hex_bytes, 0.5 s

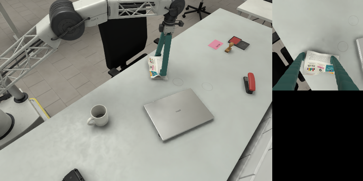R 199 768 827, 0 100 -1, 10 -1 -99, 162. Camera 1535, 3 79 61, 100 -4 0

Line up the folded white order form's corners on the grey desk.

8007FF80C80080080025E
